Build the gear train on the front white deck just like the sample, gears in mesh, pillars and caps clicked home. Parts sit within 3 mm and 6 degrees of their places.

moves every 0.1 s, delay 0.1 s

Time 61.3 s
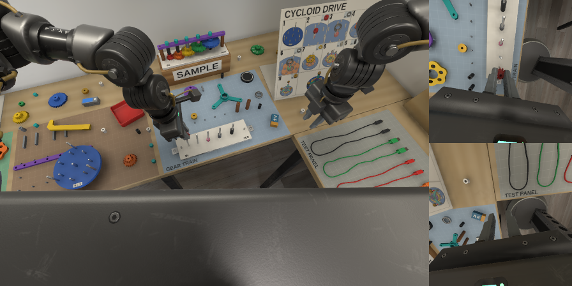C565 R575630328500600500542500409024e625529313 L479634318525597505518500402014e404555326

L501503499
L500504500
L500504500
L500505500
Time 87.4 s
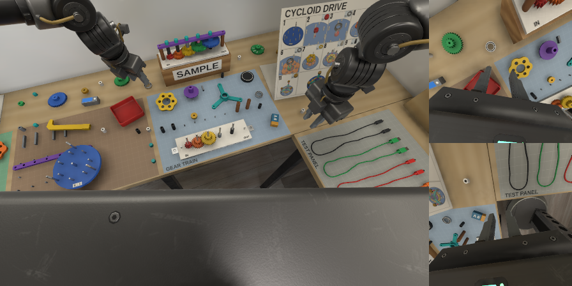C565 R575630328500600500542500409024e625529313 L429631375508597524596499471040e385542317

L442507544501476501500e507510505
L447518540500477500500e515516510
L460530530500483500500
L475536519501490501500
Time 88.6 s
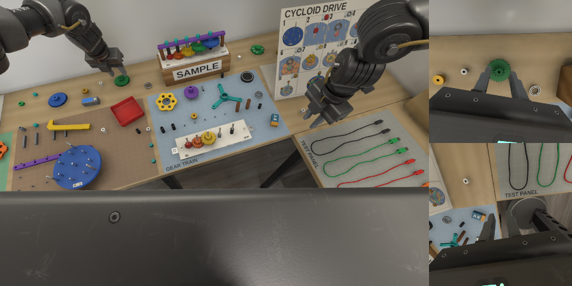C565 R575630328500600500542500409024e625529313 L403648394498597525600500507040e393555321

hold
hold
L500506500501513500500
L499512501501524500500
L498515500501522500500
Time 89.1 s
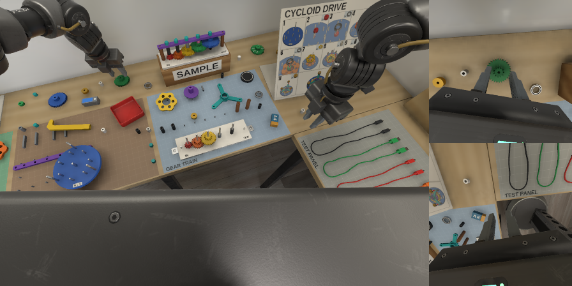C565 R575630328500600500542500409024e624529313 L403649394500597526600500498040e392556321

L499513500500511500500
L501509499
L501505500500501500500
hold
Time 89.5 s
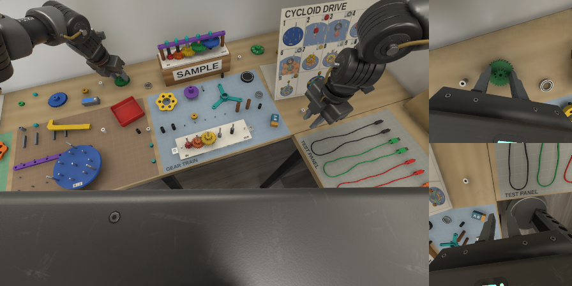C565 R575630328500600500542500409024e625529313 L403654394504597525599500483040e393559321

L500501500
hold
hold
hold
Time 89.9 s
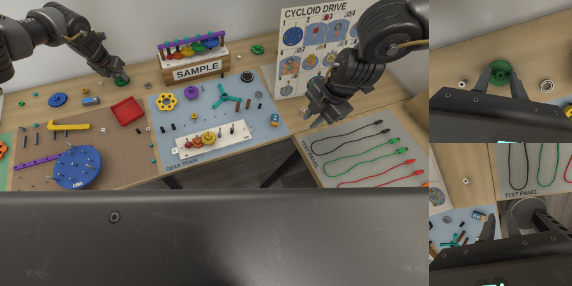C565 R575630328500600500542500409024e625529313 L403654394504597526598500483040e393559321

L500500500500500500460
hold
hold
hold
hold
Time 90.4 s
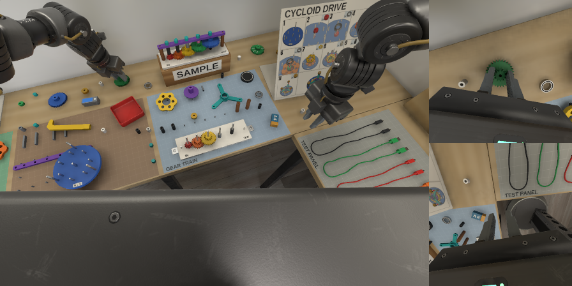C565 R575630328500600500542500409024e625529313 L403654394504597526598500483026e393559321

hold
L500495500
L500487500
L501472500
L502457498e489468497
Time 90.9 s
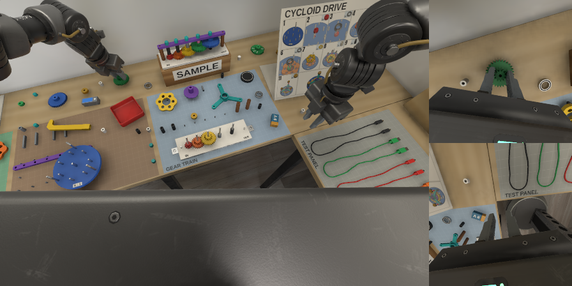C565 R575630328500600500542500409024e625529313 L403650394504597526598500483026e391556320

L510447493500501500500
L523445484500504500500
L539457474499510500500
L551474467499517500500
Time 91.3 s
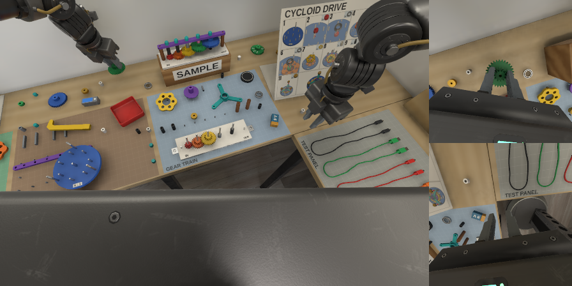C565 R575630328500600500542500409024e625529313 L409633390505596526598500480026e387545318

L559490462499521500500e498488498
L563498460499523500500e504492502
L565500459499524499500e507494504
L564500458499524499500e512497507
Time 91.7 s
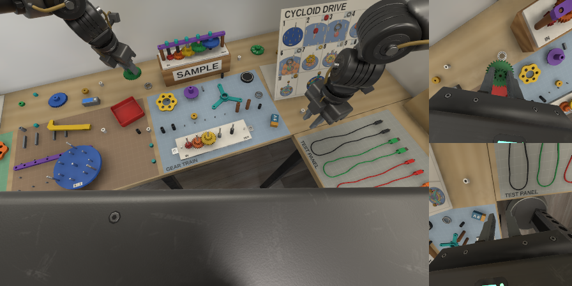C565 R575630328500600500542500409024e625529313 L433628375512597523587501452026e386539317

L563500458499524499500e518497510
L563500458500524500500
L563501458500524500500
L563501458500524500500
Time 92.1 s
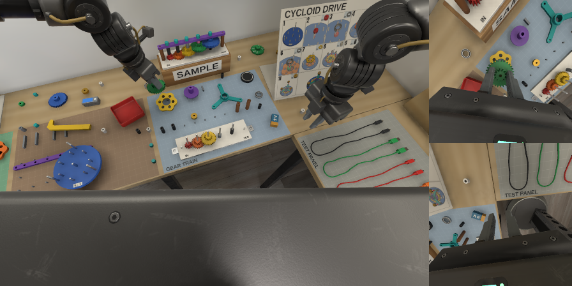C565 R575630328500600500542500409024e625529313 L457628360518597518569501427026e393538322

L563500459499523499500e538498516
L563500459499523499500
L561499459499523500500
L561500458500523500500
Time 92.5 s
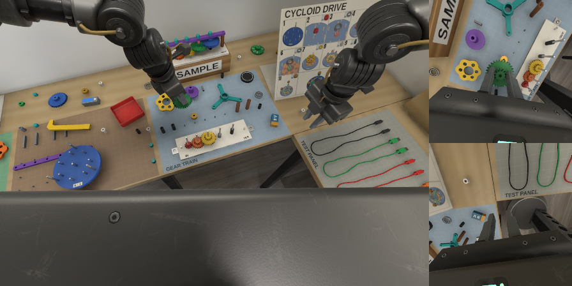C565 R575630328500600500542500409024e625529313 L477628346523597512547500412026e404538326

L558500461500521500500
L553500465500518499500
L544502471500513499500e543501505
L533508477500508500500
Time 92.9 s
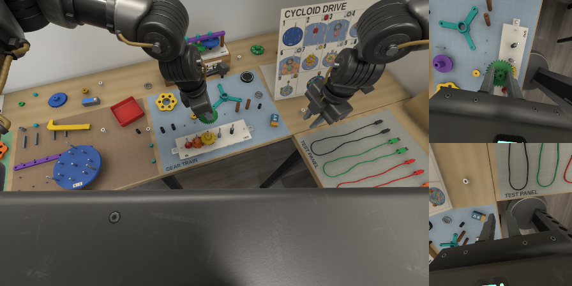C565 R575630328500600500542500409024e624529313 L501628331525597506521500402026e426539331

L521511485
L510511493
L503509498
L500507500
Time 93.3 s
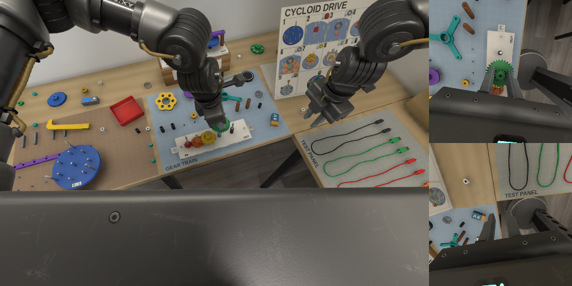C565 R575629328500600500542500409024e625528313 L506632327525597505518500402026e433541332

L500503500
hold
hold
L500500500
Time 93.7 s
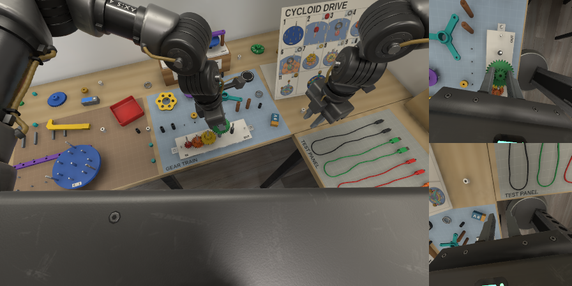C565 R575629328500600500542500409024e625528313 L506633327525597505518500402026e433541332

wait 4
L500500499
hold
hold
hold
L499502500
L499503500
L499504500
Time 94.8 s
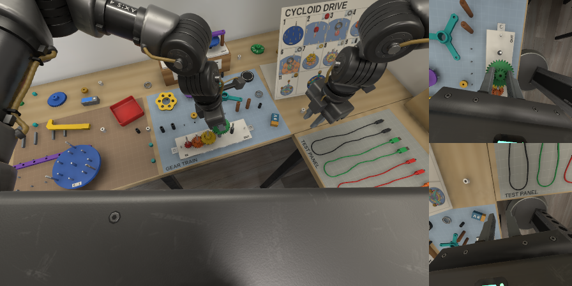C565 R575629328500600500542500409024e625528313 L506633327525597505518500402026e433542332

L499504500
L499504499
L500505499500499500500
L500507499500497500500
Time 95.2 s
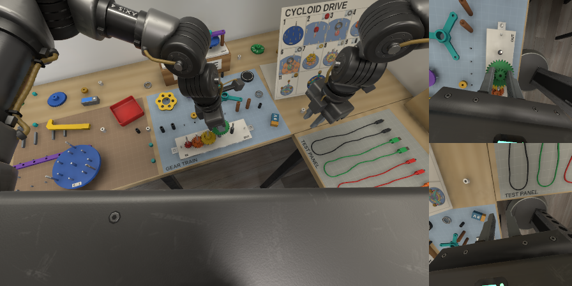C565 R575629328500600500542500409024e625528313 L506635327525597505518500402026e433543332

L499510499499496500500
L499514499499496500500
L499518499
L499518499
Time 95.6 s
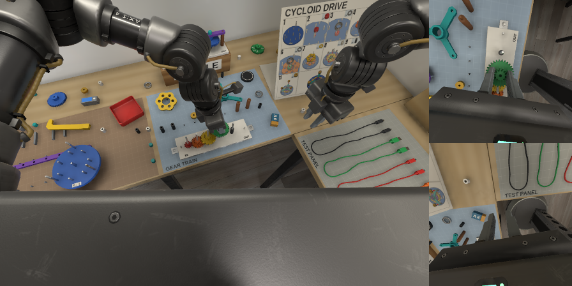C565 R575629328500600500542500409024e625528313 L506640327525597506523500403026e433548332

L499514499
L499510499
L499508499
L499507499
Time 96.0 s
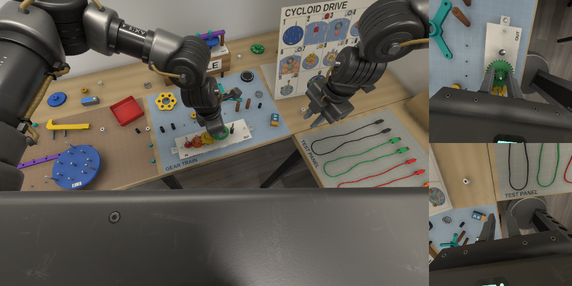C565 R575629328500600500542500409024e625528313 L506644327525597506523500403026e433552332

L499506499
hold
hold
hold
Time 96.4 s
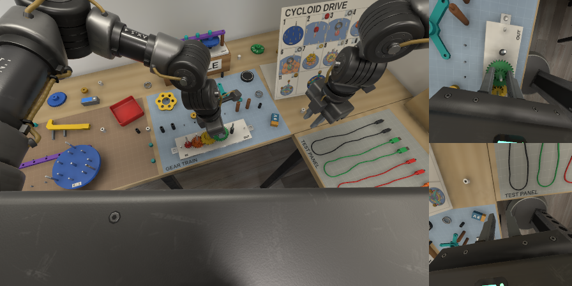C565 R575629328500600500542500409024e625528313 L506646327525597506523500403026e433553332

L499501499500500500510
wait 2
L500500500
L500499500
L500492500
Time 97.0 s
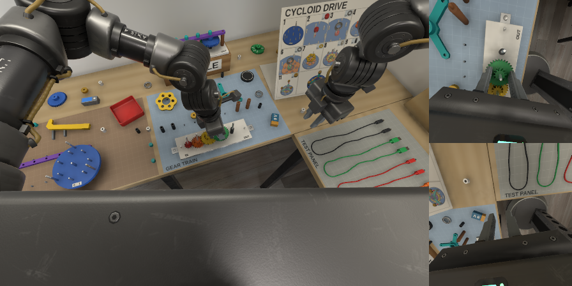C565 R575629328500600500542500409024e625529313 L506646327525597506523500403036e433553332

L499481500e501482500
L495465502
L487456504500499500500
L467466509500496500500
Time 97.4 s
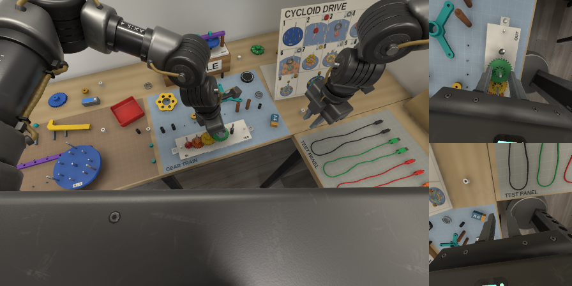C565 R575630328500600500542500409024e625529313 L505641327525597506523500403036e433548332

L446482514500492500500
L431495518500486500500e434493488
L427499520500482500500e432495483
L427500520499479500500e436496479
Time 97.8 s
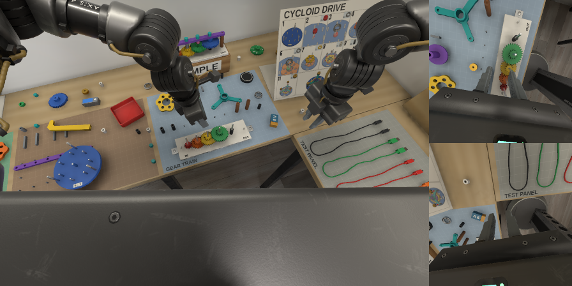C565 R575630328500600500542500409024e625529313 L485632333524597510536500407036e409540328

L429500519499477500500e437497475
L429499519500476501500
L429500518500477501500
L429500519500477501500
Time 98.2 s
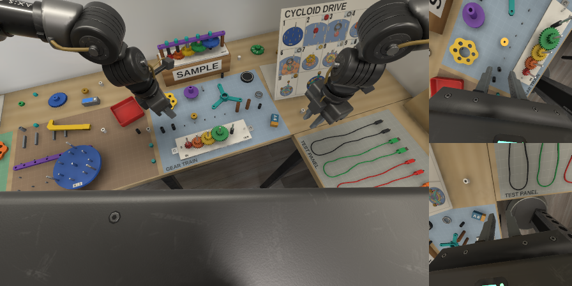C565 R575630328500600500542500409024e625529313 L458631340520597516561500421036e386540318

L427501520500476500500
L427500519500476500500e456500464
L427500519500476500500e463498466
L428500519500477501500
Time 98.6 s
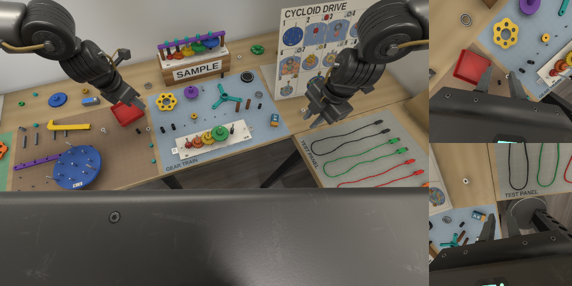C565 R575630328500600500542500409024e625529313 L431631347515597521582499443036e369540304

L428500519500477501500
L428500519500477501500
L428500519500477501500
L428500519500476500500e485501480
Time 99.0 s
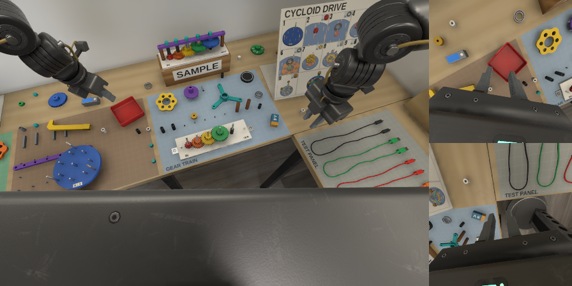C565 R575630328500600500542500409024e625529313 L407631353509597524594500467036e362541296

L428500518501476500500e490500486
L428499518501476501500
L428500518500477501500
L428501518500477501500
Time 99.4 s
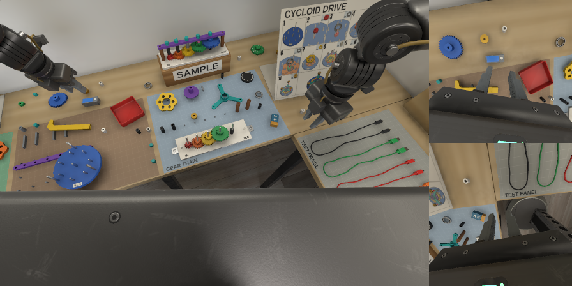C565 R575630328500600500542500409024e625529313 L376632360500597525600500501036e357542289

L430504518500478501500
L437514516500481501500e509509514
L449525513500486501500
L466533509501492501500
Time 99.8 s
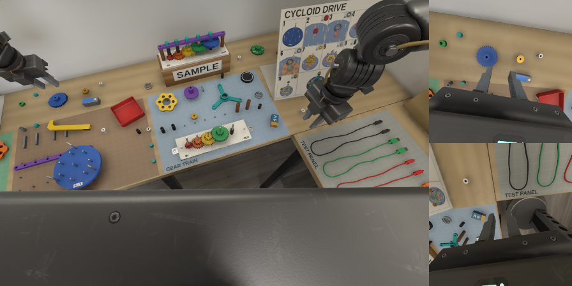C565 R575630328500600500542500409024e625529313 L351635366494597524596500528036e360546294

L482535506
L495528502
L500518501500500500500
L501509500
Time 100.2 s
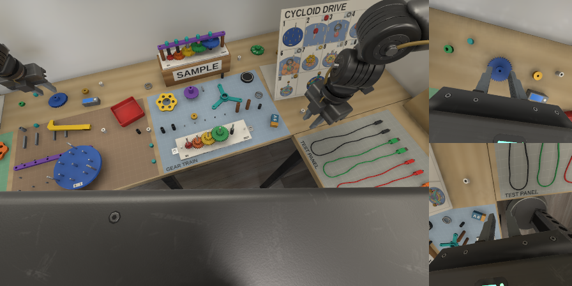C565 R575630328500600500542500409024e625529313 L344646368492597524595500532036e363553297

L501505501
hold
L501501500
hold
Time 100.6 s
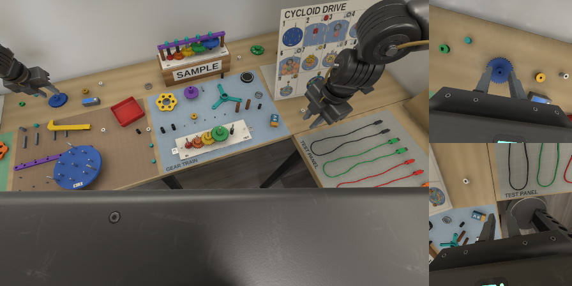C565 R575630328500600500542500409024e625529313 L344648368492597524595500532036e363554297

hold
hold
L500507500500500500497
L500514500
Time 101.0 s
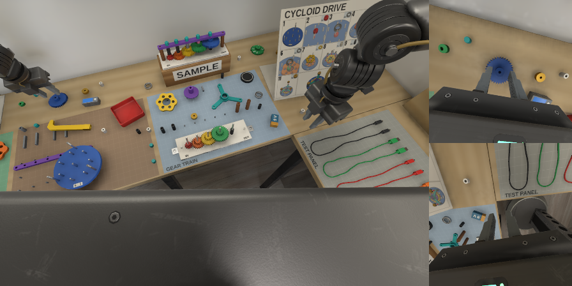C565 R575630328500600500542500409024e625529313 L344649368492597524595500532036e363554297

L500517500500500501500
L500512500
L500507500
L500504500
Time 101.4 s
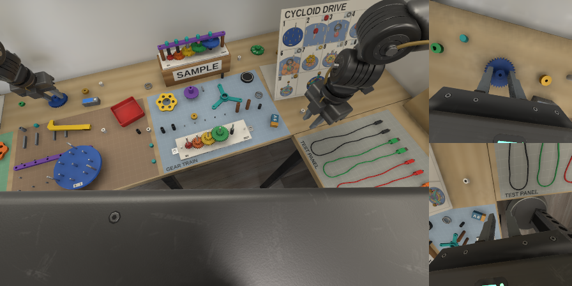C565 R575630328500600500542500409024e625529313 L344654368491597524595501532033e364557298

hold
hold
hold
L501500499500500500467
hold
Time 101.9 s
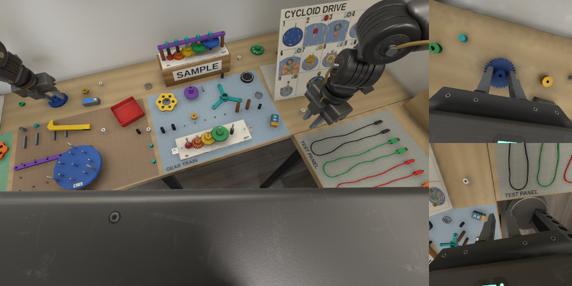C565 R575630328500600500542500409024e625529313 L344654368491597524595501532033e365558298

hold
hold
L499498500
L499490500
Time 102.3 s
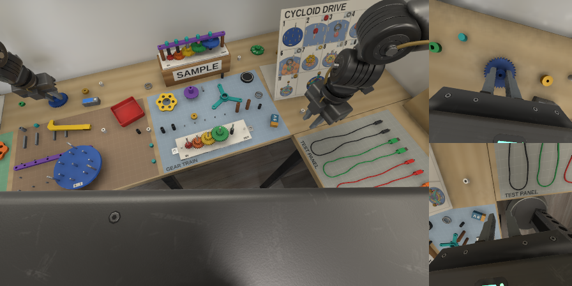C565 R575630328500600500542500409024e625529313 L344654368491597524595501532020e364558298

L500479500
L503461500
L508447498e488466489
L525443495500503499500e486463484
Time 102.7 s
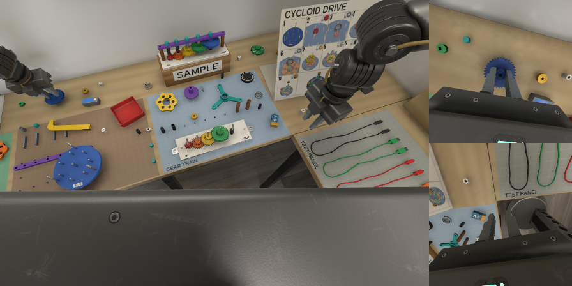C565 R575630328500600500542500409024e625529313 L345645368491597524595501532020e361550295

L543451490500507500500e487468482
L562469487500513500500e491479486
L571486485500518500500e496487493
L576497484499522499500
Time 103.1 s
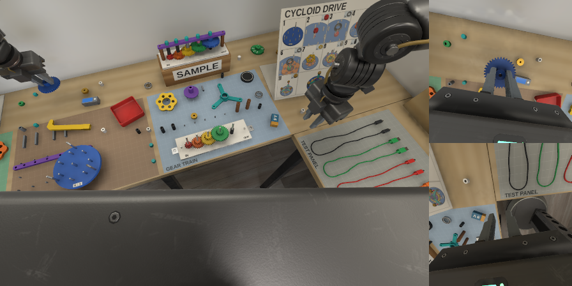C565 R575630328500600500542500409024e625529313 L361628365493596526598501522020e357540290

L578500483499524499500
L579500483499525499500
L579501482499525499500
L578500483499525499500e516497521
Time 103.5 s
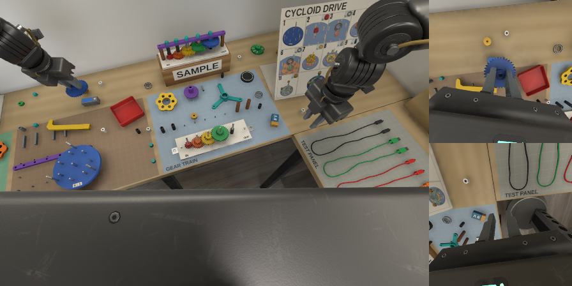C565 R575630328500600500542500409024e625529313 L387628360500597526600501496020e359540291

L578501483500525499500e522494526
L579500483500525499500e527495530
L579501482500525499500e531497532
L578499482499525499500e534499533
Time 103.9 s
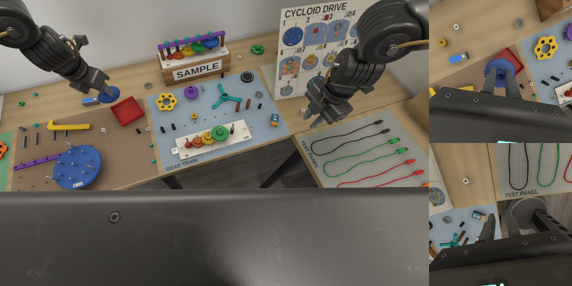C565 R575630328500600500542500409024e625529313 L419628353510597524592500461020e369538304

L577500482499525500500e540499535
L577500482500525500500e544501535
L576500482500524500500e549499534
L577500482500524499500e553499532
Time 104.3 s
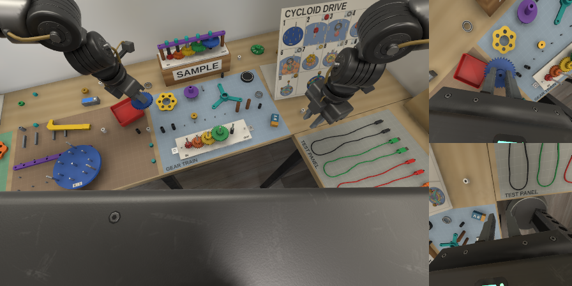C565 R575630328500600500542500409024e625529313 L448629346517597519574500433020e385538317

L577500482500525499500
L576499482500525499500
L575499482500525500500
L576499482500524500500e568500519
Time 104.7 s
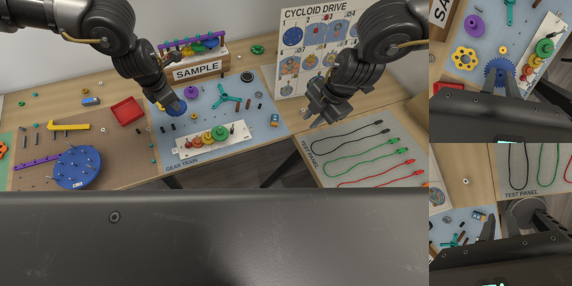C565 R575630328500600500542500409024e625529313 L473628341522597514553500415020e402538325

L575500482500522500500e570500514
L570500483500518499500e564500509
L563500485500514499500
L550503488500509499500
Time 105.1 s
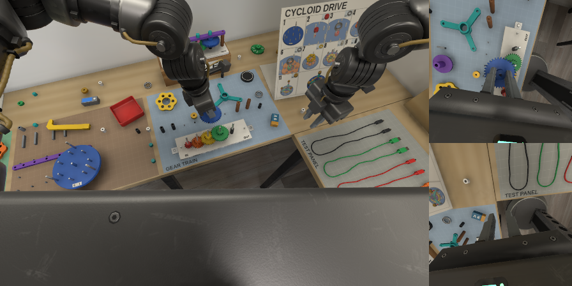C565 R575630328500600500542500409024e624529313 L504628334525597506524500403020e432538332

L536509491500505500500
L521512495
L509512498
L502509500
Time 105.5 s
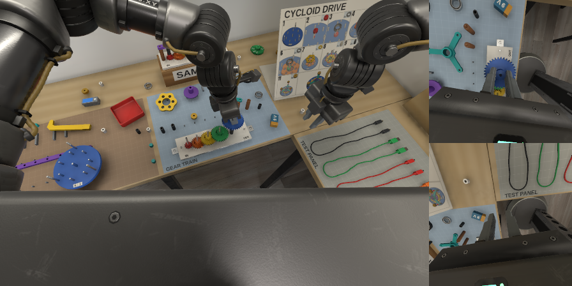C565 R575630328500600500542500409024e624529313 L517632331525597504518499402020e443543332

L500505500
hold
hold
hold
